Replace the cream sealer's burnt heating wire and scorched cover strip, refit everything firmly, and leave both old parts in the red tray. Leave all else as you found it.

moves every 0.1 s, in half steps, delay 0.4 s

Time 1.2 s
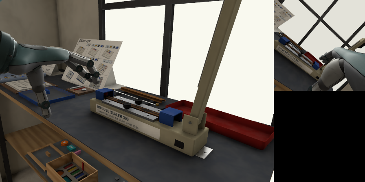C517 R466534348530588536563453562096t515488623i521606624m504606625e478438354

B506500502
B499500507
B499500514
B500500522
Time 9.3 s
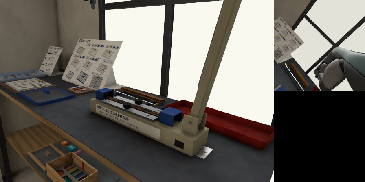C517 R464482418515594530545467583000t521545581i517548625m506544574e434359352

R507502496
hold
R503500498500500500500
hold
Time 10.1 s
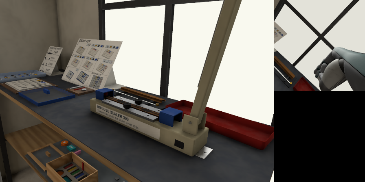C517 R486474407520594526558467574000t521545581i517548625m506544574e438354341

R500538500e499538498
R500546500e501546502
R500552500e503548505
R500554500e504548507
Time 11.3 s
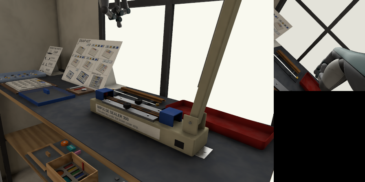C517 R486497407520594526558467574000t521545581i517548625m506544574e439375342

R500542500e500542500
R500542500e500542500
R500544500e500542500
R500544500e500544500
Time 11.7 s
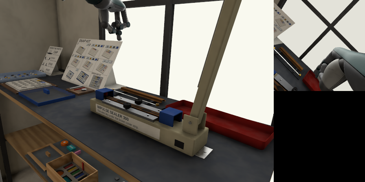C517 R486507407520594526558467574000t521545581i517548625m506544574e439385342

R500542500e499542498
R500542500e499542498
R500544500e500544500
R500544500e500544500
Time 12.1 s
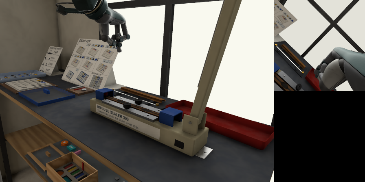C517 R486515407520594526558467574000t521545581i517548625m506544574e439394342

R500544500e500542500
R499544498e500542500
R499542498e499542498
R500542500e499542498
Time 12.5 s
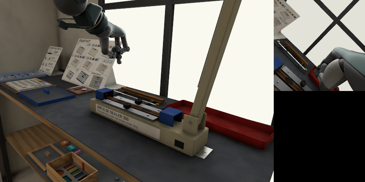C517 R486525407520594526558467574000t521545581i517548625m506544574e439403342

R500542500e499542498
R500540500e499542498
R500534500e496538493
R500526500e493530493
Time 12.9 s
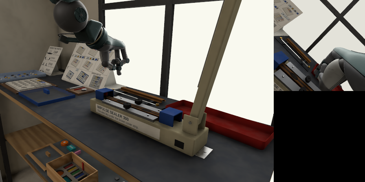C517 R486534407520594526558467574000t521545581i517548625m506544574e439412342

R500518500e497520495
hold
hold
hold
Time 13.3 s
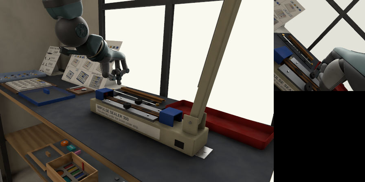C517 R486542407520594526558467574000t521545581i517548625m506544574e439421341

hold
R512512511
R526524526
R543536541498502501500
R550540549
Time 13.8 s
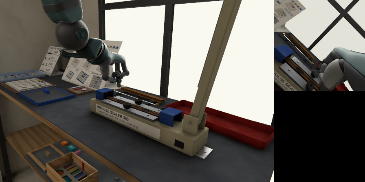C517 R486544407520594526558467574000t521545581i517548625m506544574e438424341

R544536543
R531526530
R516512514
R505504504502500499500
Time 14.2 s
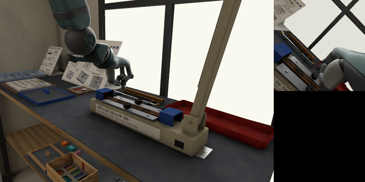C517 R489547411520595525559467574000t521545581i517548625m506544574e442428345

R502500499
hold
hold
hold
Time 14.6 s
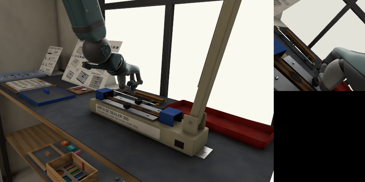C517 R498554419520595525559468574000t521545581i517548625m506544574e447435351

R495508496
R492516491
R493522493
R495522496
R499520498
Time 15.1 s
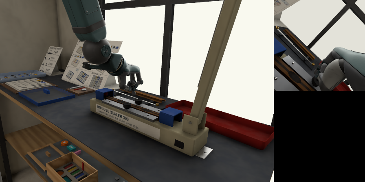C517 R498554419521595525559468574000t521545581i517548625m506544574e448435351

R500516500
R501510494
R501504487500502500500
R503500482
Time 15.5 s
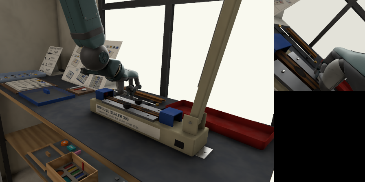C517 R496558418520595525559468574000t521545581i517548625m506544574e449437353

R505500482500504500500
R517500482500504500500
R528500484500506500500
R540500491500508500500
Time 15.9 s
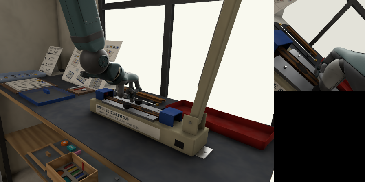C517 R497560416521595525560468573000t521545581i517548625m506544574e450438353

R547500496500508500500i499504501
R545500507i499505502
R537500517i498507503
R519500519i499505502
